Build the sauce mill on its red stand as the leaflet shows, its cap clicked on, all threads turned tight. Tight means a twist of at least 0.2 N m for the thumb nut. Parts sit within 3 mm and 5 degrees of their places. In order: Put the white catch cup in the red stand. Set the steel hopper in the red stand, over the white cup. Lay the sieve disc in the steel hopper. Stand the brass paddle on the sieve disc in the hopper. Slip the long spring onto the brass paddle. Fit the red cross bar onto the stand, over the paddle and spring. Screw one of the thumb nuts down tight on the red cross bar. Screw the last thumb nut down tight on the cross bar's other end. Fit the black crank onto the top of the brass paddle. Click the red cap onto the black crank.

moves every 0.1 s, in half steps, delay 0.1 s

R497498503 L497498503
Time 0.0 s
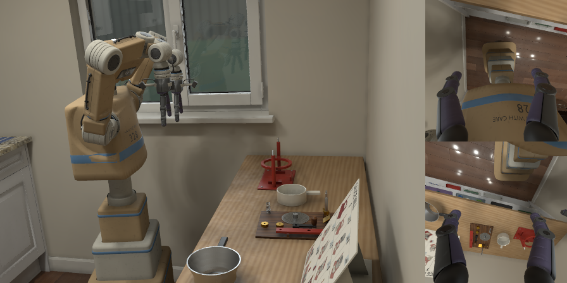C517 R451600660500600500504500600126t500426646i500574647e409538624 L457613725500600500496500400126t500575646i500426647e431542777

R497492503 L497492503
R497480503e501482501 L497480503e501484499
R496462501e501464501 L497464503e503466497
R496448501e500452503 L496450501e500456497
R499444501e496452513 L499444501e494454494
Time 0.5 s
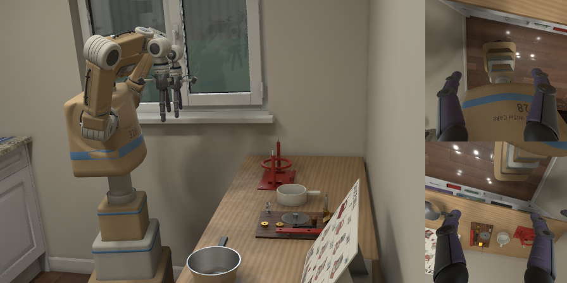C517 R451595660500600500504500600126t500426646i500574647e409534625 L457607725500600500497500400126t500575646i500426647e431538777

R500448503e499454510 L499448501e496456496
R499452504e501456504 L497452503e500456497
R497456503e504458501 L497458503e503460500
R497462503e506460497 L499460501e506462500
R497474503e510468490 L499474501e511470503
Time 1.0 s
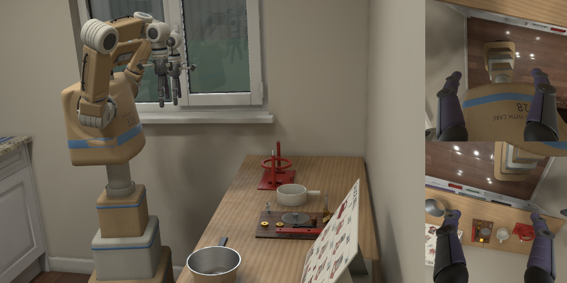C517 R451582660500600500504500600126t500426646i500574647e408522626 L457595725500600500496500400126t500575646i500426647e430526776

L497488503
hold
hold
hold
hold
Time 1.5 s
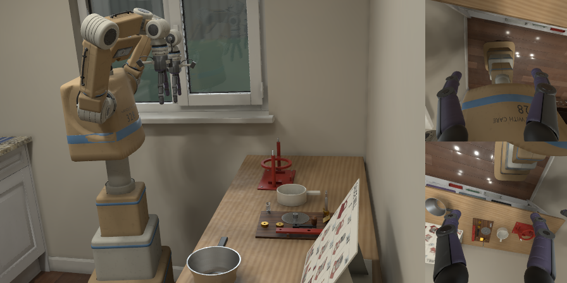C517 R451580660500600500504500600126t500426646i500574647e409518625 L457593725500600500496500400126t500575646i500426647e431522777

hold
R500500503500496500500
R503506503504490501500
R507512504507482504500
R508518506511474506500e530520479
R513524507516466504500e538528468
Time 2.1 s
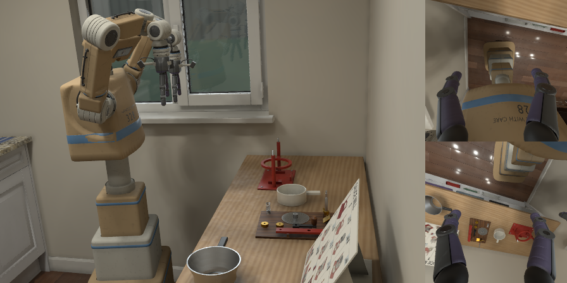C517 R452582661498600503497497600126t500426646i500574647e411519623 L457593725500600500496500400126t500575646i500426647e431522777

R516530510521460504500e543536461
R517536511524454504500e544544456
R520544511531448503500e548556449
R520548511535446499500e547566442
R521552510541446496500e543578438
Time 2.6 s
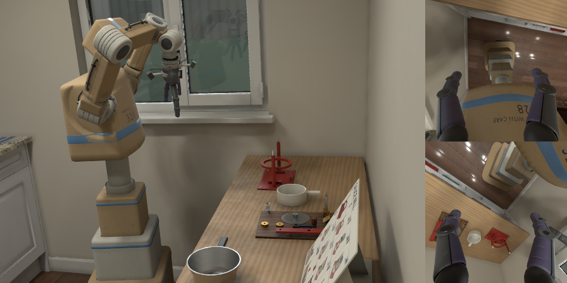C517 R457591663489597520460477589126t500426646i500574647e422529612 L457593725500600500496500400126t500575646i500426647e431522777

R523554509545446489500e536588437
R523558506548450483500e526596435
R521562501550454476500e512602435
R521564496550460471500e496604436
R523566486548468463500e480608438
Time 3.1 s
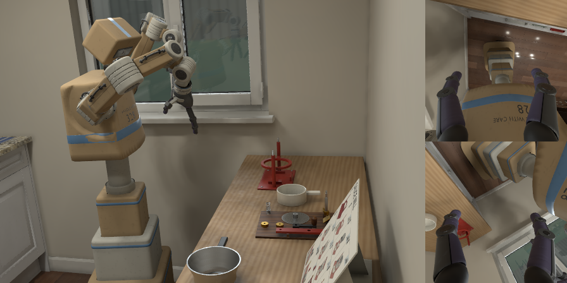C517 R463607665482584551422456545126t500426646i500574647e429553596 L457592725500600500496500400126t500575646i500426647e431522777

R521568473545476458500e462604442
R519574459538482451500e444602443
R514578446528488446500e431590450
R507582431516496445500e417570456
R496586417506502446500e403550464
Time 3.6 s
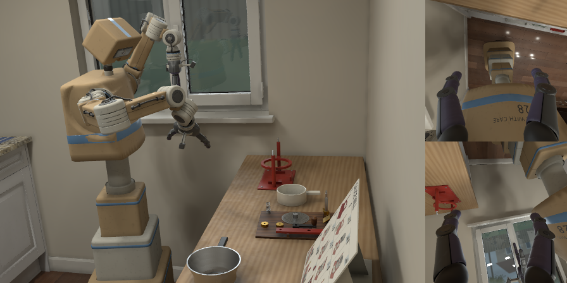C517 R469626657498564577403481513126t500426646i500574647e418579581 L457592725500600500496500400126t500575646i500426647e431522777

R482590405493506453500e401530474
R465596394482508465500
R445596385473510476500
R426594382466510486500e414476495 Le500500494
R409584385463508497500e426458500
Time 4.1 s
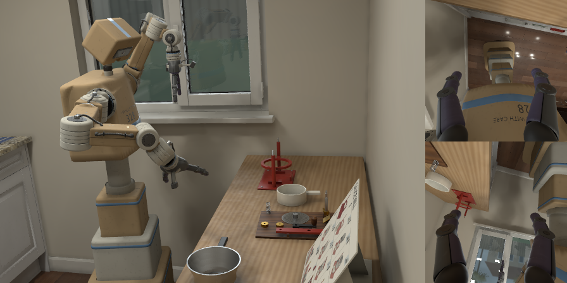C517 R464651630525566571403519516126t500426646i500574647e392586575 L457592725500600500496500400126t500575646i500426647e431522777

R397572385462504504500e441452505
R387560384459502507500e449442511
R386542391459498510500e463436514
R390524398459494513500e477434517
R397510405460490514500e491438517
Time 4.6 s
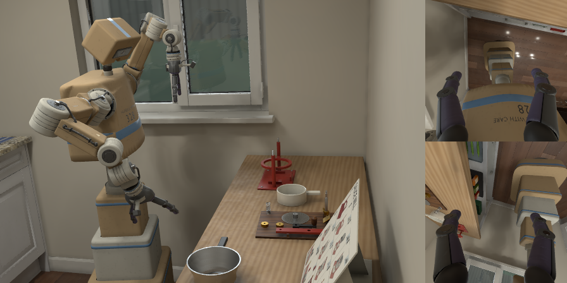C517 R440669601526585546404523513126t500426646i500574647e376572577 L457593725500600500496500400126t500575646i500426647e431522777

R404498412463486514500e499438518
R414488419466486514500e507440518
R425482430470486515500e513448518
R435476440473486515500e514456517
R448474450477486514500e515462516
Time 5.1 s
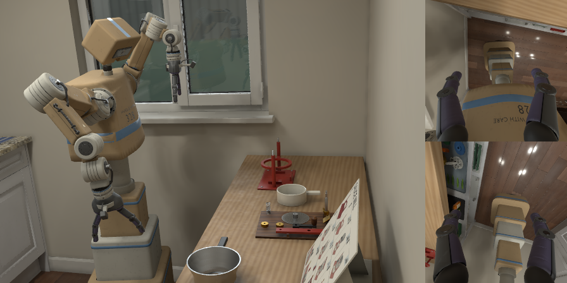C517 R414670576512598518401513496126t500426646i500574647e375555582 L457592725500600500496500400126t500575646i500426647e431522777

R461476460482488510500e517470511
R469482472486490508500e516478510
R476486479490494507500e513486507
R487490490494496503500
hold
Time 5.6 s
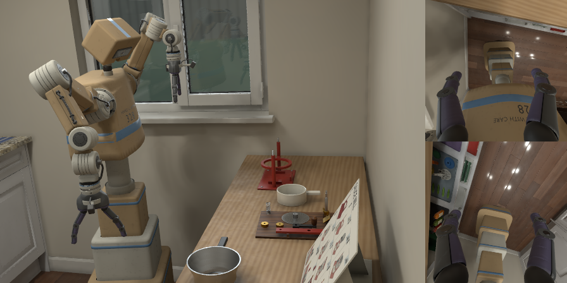C517 R402665564500600501401500484126t500426646i500574647e379548586 L457593725500600500496500400126t500575646i500426647e431522777

hold
hold
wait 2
R497494506
hold
hold
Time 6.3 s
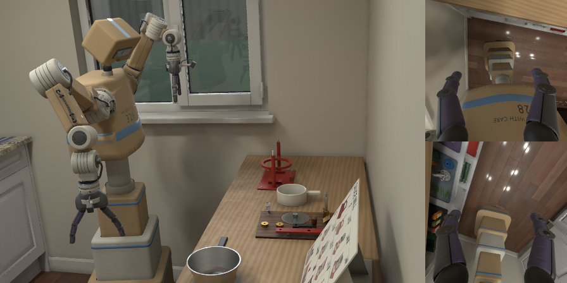C517 R402664564500600500401500483126t500426646i500574647e379547586 L457592725500600500496500400126t500575646i500426647e431522777

hold
R486500489
R473502473
R459504456
R448506442
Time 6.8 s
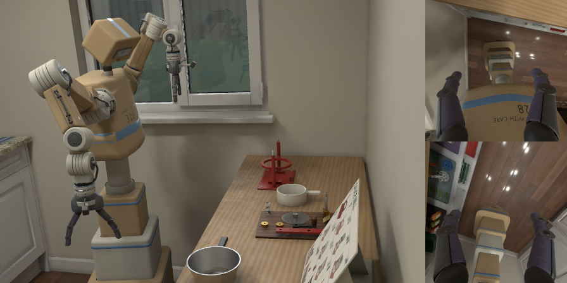C517 R398665560500600500401500483126t500426646i500574647e378547586 L457592725500600500496500400126t500575646i500426647e431522777

R438508432
R434510428
R431508425
R432508426
R437508430
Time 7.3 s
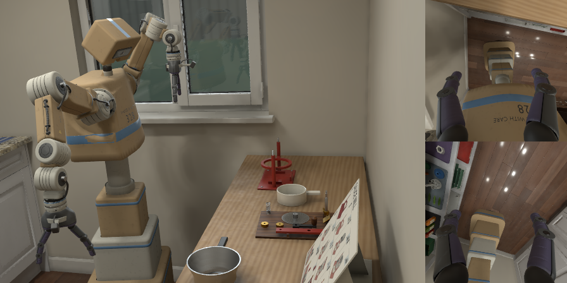C517 R382668541500600501401500483126t500426646i500574647e377554582 L457592725500600500496500400126t500575646i500426647e431522777

R444508438
R454504450
R468502465
R483500483
R493498496
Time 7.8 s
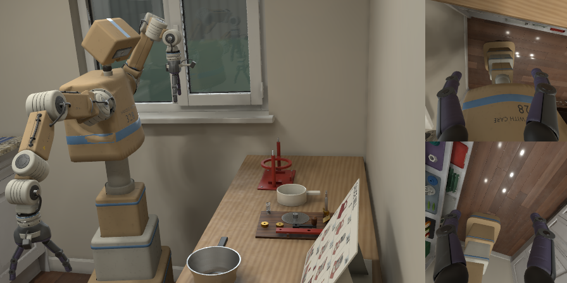C517 R370670527500600501401500483126t500426646i500574647e376566578 L457592725500600500496500400126t500575646i500426647e431522777

hold
hold
hold
B501501504
B501502511
B502503520
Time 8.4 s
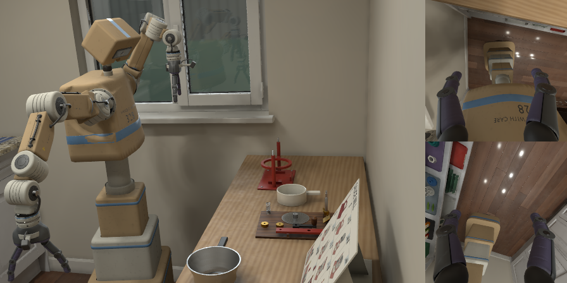C517 R370670526500600500401500483126t500426646i500574647e376567578 L457592725500600500496500400126t500575646i500426647e431522778

B504505528
B505507537
B505508544
B506509552
R497496503 B507510557
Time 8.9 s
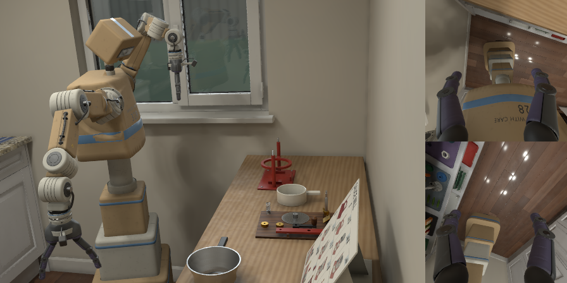C517 R395670529500600500404500471126t500426646i500574647e394567581 L458592736500600500508500400126t500575646i500426647e426522786

B508512564
B508513569
B509514573
B509514579
B509514580
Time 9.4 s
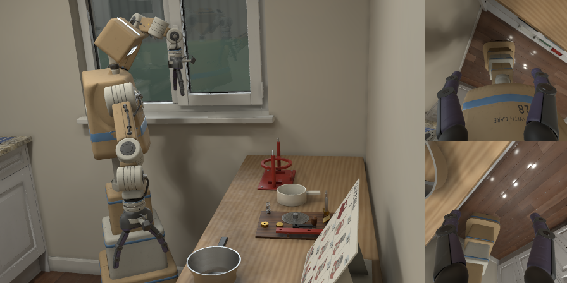C517 R443670543500600500414500449126t500426646i500574647e431567593 L455592759500600500532500405126t500575646i500426647e413522800

B510515584
B510516586
B510516584
R496496501500500500500 B510516585
B510515583
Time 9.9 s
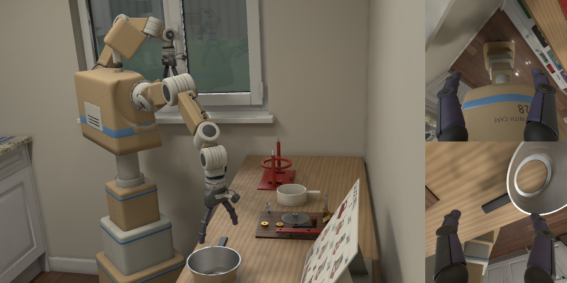C517 R498670576500600500433500426126t500426646i500574647e471567621 L444593786500600500559500419126t500575646i500426647e392522812

B510515582
B509515578
B508514574
B508513571
L496498499 B508512566
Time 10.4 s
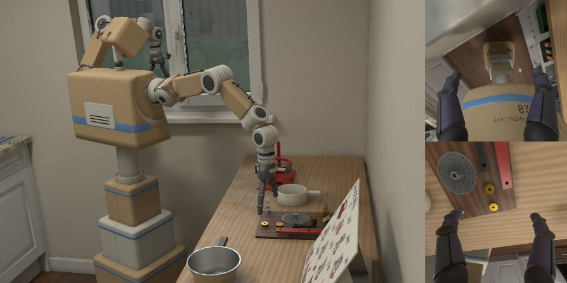C517 R536670618499600500455500411126t500426646i500574647e500567657 L428593807500600500578500438126t500575646i500426647e369522817

B507510557
B506509553
B505508544
B505507537
B504505529
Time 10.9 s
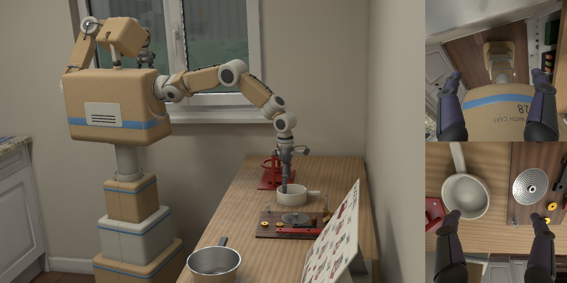C517 R558670660500600500476500403126t500426646i500574647e514567688 L412593819500600500590500456126t500575646i500426647e352522817

B503504521
B502502512
hold
hold
hold
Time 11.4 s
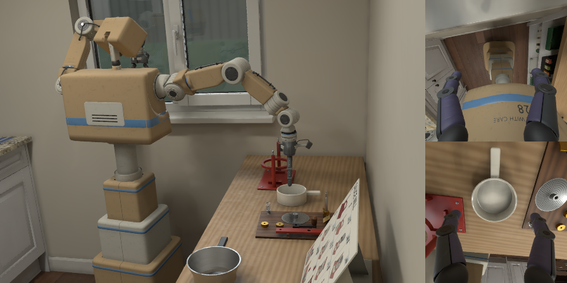C517 R564670676500600500484500401126t500426646i500574647e517567699 L405593823500600500593500464126t500575646i500426647e347522816

hold
hold
hold
hold
hold
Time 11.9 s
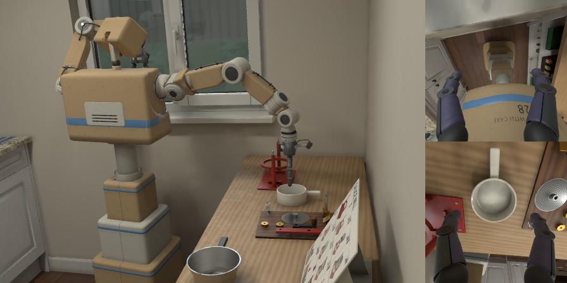C517 R564670676500600500484500401126t500426646i500574647e517567698 L405593823500600500593500464126t500575646i500426647e347522816

R499514501
R501532504
R503552506
R501562507
R499556504
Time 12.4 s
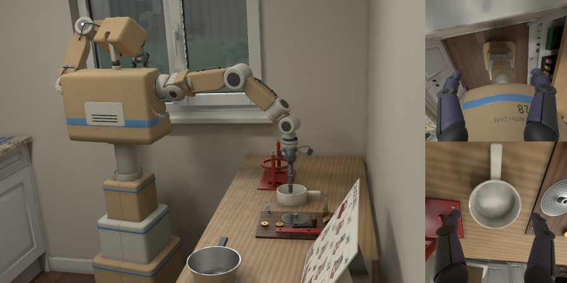C517 R565679677499600500484500401126t500426646i500574647e519573699 L405593823500600500593500464126t500575646i500426647e347522816

R497542500
R497520500
R497504500
hold
hold
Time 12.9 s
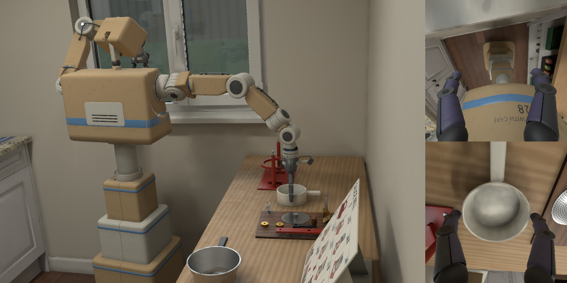C517 R565687677500600500484500401126t500426646i500574647e520581700 L405592823500600500593500464126t500575646i500426647e347522816

hold
hold
R496494501
R496492501
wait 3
Rt500505500i500495500
hold
Rt500505500
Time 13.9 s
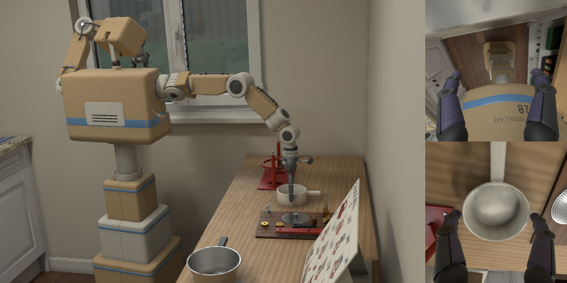C517 R565687677500600500484500401126t500427646i500573647e520581700 L405592823500600500593500464126t500575646i500426647e347522816

Rt500504500i500496500
Ri500496500
Rt500503500i500496500
Rt500503500i500496500
Ri500496500
Rt500502501i500495501
Rt500509503i500484503
Rt500517503i500473503
Rt500518502i500472502
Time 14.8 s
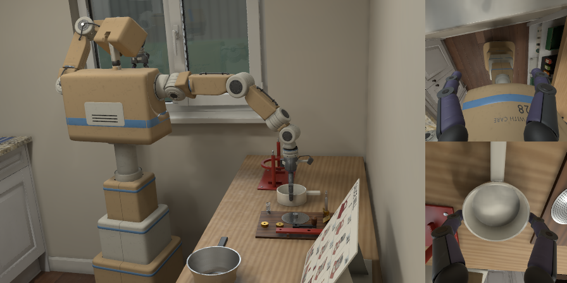C517 R565687677500600500484500401112t500435647i500563647e520581700 L405592823500600500593500464126t500575646i500426647e347522816

R494488500t500519502i500471502
R496470499
R494444500500504500500
R491420506500510500500
R483402520501526499500
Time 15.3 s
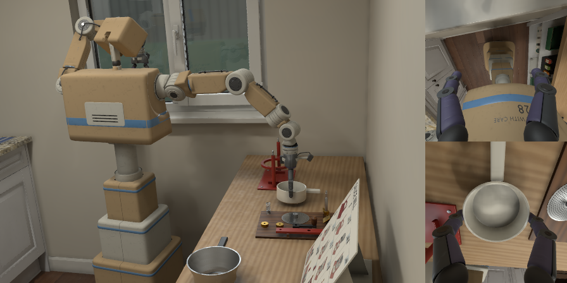C517 R565682677500600500483500401110t500436647i500563647e519576699 L405593823500600500593500464126t500575646i500426647e347522816

R473392535501548499500
R466388545500564500500
R462386552501572501500e452412494
R460394554501576501500
R459400555501582501500
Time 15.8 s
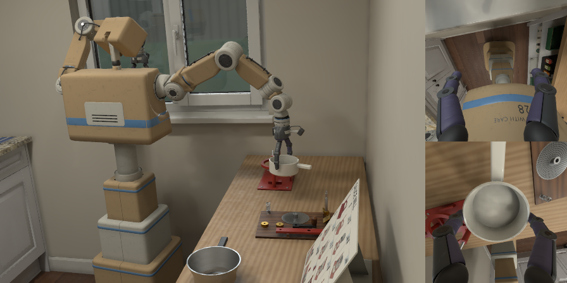C517 R558655687501600499443500418110t500436647i500563647e509550698 L405592823500600500593500464126t500575646i500426647e347522816

R456426558501586501500
R454460562503590500500
R453486563503592500500
R454498565503594503500
R454500565503592503500
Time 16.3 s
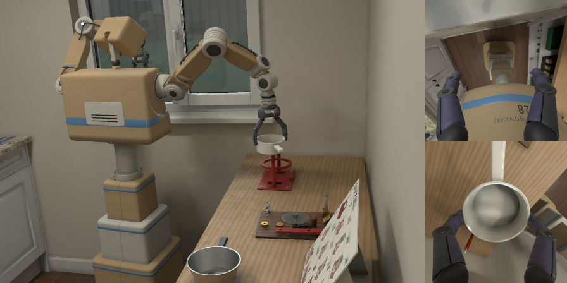C517 R549640701501600499403501475110t500436647i500563647e498539695 L405593823500600500593500464126t500575646i500426647e347522816

R453500566501592501500
R452500565501590501500
R452500565501592501500
R453500563501592501500
R454500562501592501500
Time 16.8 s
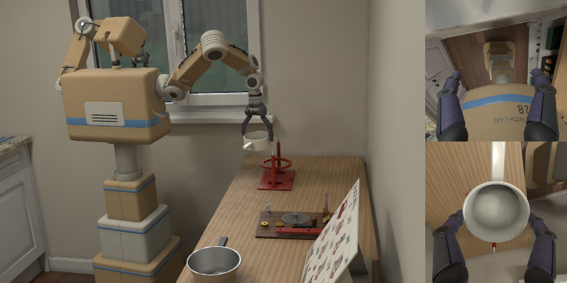C517 R536641721501600500422501562110t500436647i500563647e497542692 L405592823500600500593500464126t500575646i500426647e347522816

R453500563501594501500
R453500563501592501500
R453510563501590501500
R456526561503586500500
R464554547501568501500
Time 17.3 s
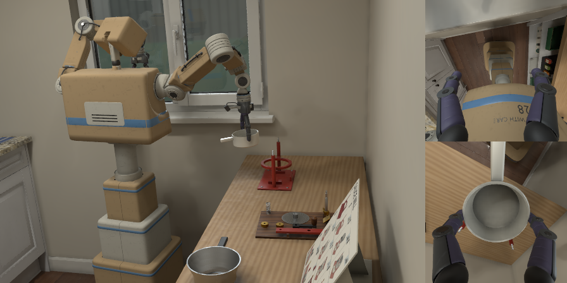C517 R525643738501600499493501600110t500436647i500563647e503545695 L405592823500600500593500464126t500575646i500426647e347522816

R482588524501534501500
R494604506501512501500
R499598499
R497578497501500499500
R496556499
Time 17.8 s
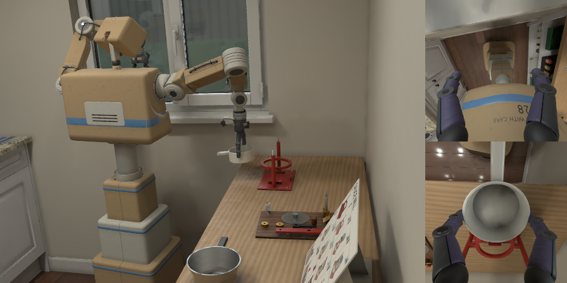C517 R520665744499600500525500597110t500436647i500563647e517561702 L405592823500600500593500464126t500575646i500426647e347522816

R497534497
R497510497
hold
hold
hold
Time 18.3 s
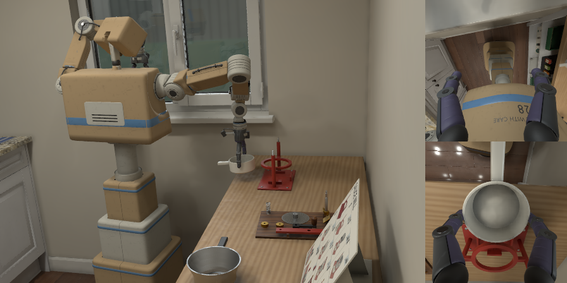C517 R520674744500600500525500597110t500436647i500563647e520566704 L405592823500600500593500464126t500575646i500426647e347522816

hold
R499496499
hold
R499496499
hold
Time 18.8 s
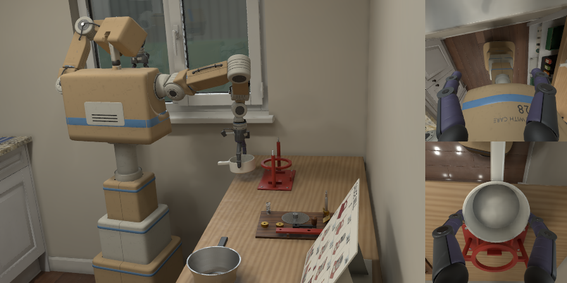C517 R520674744500600500525500597110t500436647i500563647e520566704 L405592823500600500593500464126t500575646i500426647e347522816

R497496500
hold
R499498499
R506510497500500503500
R513524496501500507500
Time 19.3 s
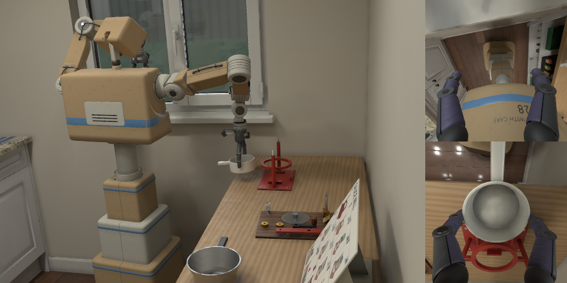C517 R520674744500600500525500597110t500436647i500563647e520566704 L405592823500600500593500464126t500575646i500426647e347522816

R528534492503502508500
R545536489503502508500
R565524483501500507500
R576510481
R574500480
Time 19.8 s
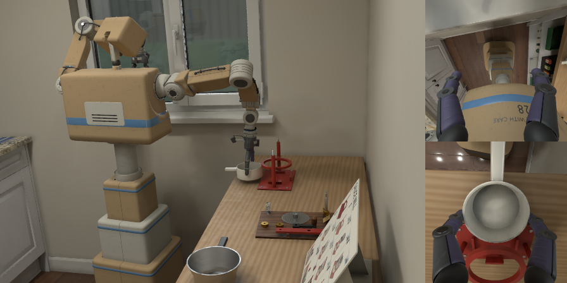C517 R528683742493600502525500597110t500436647i500563647e522572706 L405592823500600500593500464126t500575646i500426647e347522816

R559498483
R541498487
R527502490
R514500494
hold
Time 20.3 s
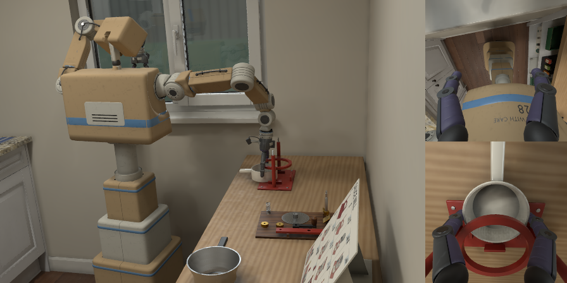C517 R545685738492600502525500597110t500436647i500563647e523575708 L405592823500600500593500464126t500575646i500426647e347522816

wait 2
R496498499t500509501i500485502
Rt500499500i500500501
Rt500498500i500502500
Rt500496500i500504500
Rt500494501i500508500
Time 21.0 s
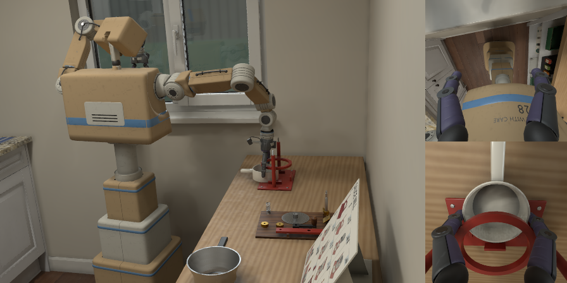C517 R546685738493600502525500597113t500435647i500564647e523576708 L405592823500600500593500464126t500575646i500426647e347522816

Rt500492500i500509500
Rt500495499i500505499
Rt500498499i500501500
R487496501
R470498507500500497500
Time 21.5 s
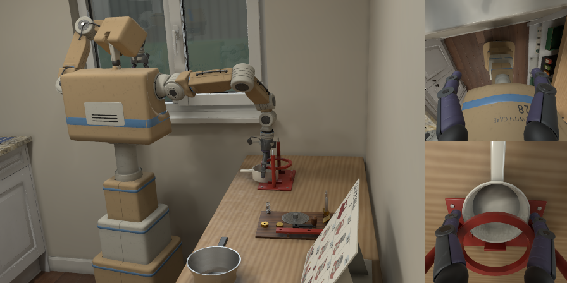C517 R546685738493600502525500597126t500426646i500573647e523576708 L405592823500600500593500464126t500575646i500426647e347522816

R446500514499500493500
R421500522499500490500
R408500532499500493500
R405500546499500493500
R412500562
